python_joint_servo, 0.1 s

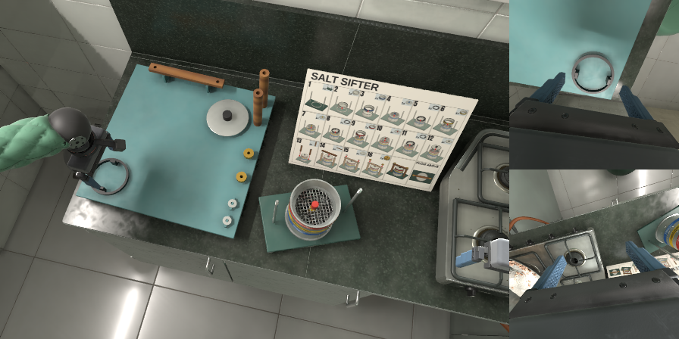R joints 102 82 -101 131 -88 89 -131, 548 -422 305, 0 0 -100, 0 100 0, 110. L joints 103 75 -123 116 84 -70 129, 625 478 136, 0 -1 -100, -100 4 0, 101. Torso joints 792. Camera 333 3 1088, 37 9 -93, 24 -97 0
right.servo_j([1.783, 1.428, -1.764, 2.279, -1.541, 1.561, -2.292])
right.gripper.move(0.110)
left.servo_j([1.806, 1.311, -2.154, 2.023, 1.466, -1.218, 2.248])
left.gripper.move(0.101)
torso.move(0.792)

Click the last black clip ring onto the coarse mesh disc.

right.servo_j([1.777, 1.427, -1.769, 2.279, -1.548, 1.555, -2.292])
left.servo_j([1.760, 1.322, -2.146, 1.997, 1.441, -1.188, 2.220])
torso.move(0.796)
